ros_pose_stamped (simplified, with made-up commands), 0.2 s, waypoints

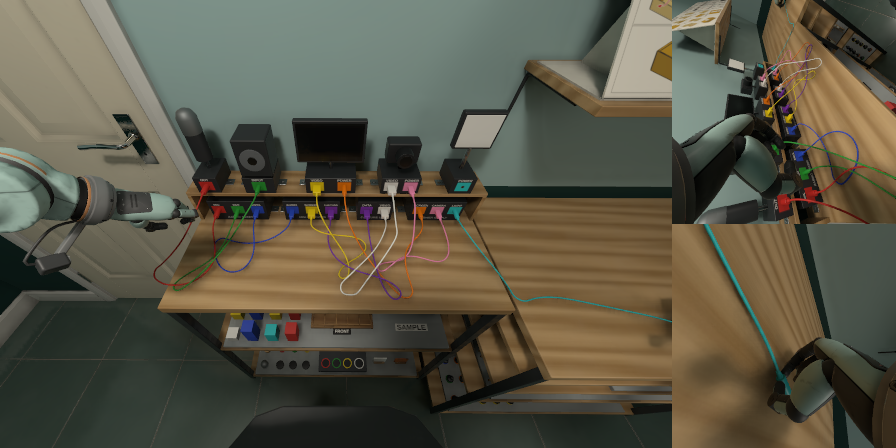R 328 -741 825, -13 -42 -90, 95 -30 0, 3, tips 15 27 90, 15 49 91, 5 37 56. L 440 292 1027, 40 17 -90, -37 93 1, 10, tips 14 -23 90, 15 -56 91, 6 -37 62. Base. Head 0 41. Camera 140 -1 1367, 66 0 -75, 0 -100 0
right_pose: {position: {x: 0.3279, y: -0.7407, z: 0.8250}, orientation: {x: 0.786, y: 0.577, z: -0.180, w: 0.133}}
right_gripper: {position: 0.0027}
right_thumb: {thumb_x: 0.0148, thumb_y: 0.0275, thumb_z: 0.0899}
right_index: {index_x: 0.0153, index_y: 0.0486, index_z: 0.0913}
right_middle: {middle_x: 0.0054, middle_y: 0.0369, middle_z: 0.0558}
left_pose: {position: {x: 0.4401, y: 0.2918, z: 1.0266}, orientation: {x: -0.183, y: 0.957, z: 0.046, w: 0.219}}
left_gripper: {position: 0.0105}
left_thumb: {thumb_x: 0.0144, thumb_y: -0.0234, thumb_z: 0.0902}
left_index: {index_x: 0.0147, index_y: -0.0562, index_z: 0.0913}
left_middle: {middle_x: 0.0057, middle_y: -0.0367, middle_z: 0.0623}
base: {forward: 0.0000, left: 0.0000, turn_left: 0.000}
head: {pan: 0.000, tilt: 0.721}

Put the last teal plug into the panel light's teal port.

right_pose: {position: {x: 0.3319, y: -0.7354, z: 0.8551}, orientation: {x: 0.785, y: 0.577, z: -0.180, w: 0.134}}
right_gripper: {position: 0.0000}
right_thumb: {thumb_x: 0.0148, thumb_y: 0.0299, thumb_z: 0.0891}
right_index: {index_x: 0.0157, index_y: 0.0466, index_z: 0.0901}
right_middle: {middle_x: 0.0054, middle_y: 0.0373, middle_z: 0.0558}
left_pose: {position: {x: 0.4401, y: 0.2922, z: 1.0266}, orientation: {x: -0.185, y: 0.957, z: 0.046, w: 0.219}}
left_gripper: {position: 0.0117}
left_thumb: {thumb_x: 0.0144, thumb_y: -0.0223, thumb_z: 0.0905}
left_index: {index_x: 0.0146, index_y: -0.0558, index_z: 0.0913}
left_middle: {middle_x: 0.0057, middle_y: -0.0367, middle_z: 0.0624}
base: {forward: 0.0001, left: -0.0008, turn_left: -0.001}
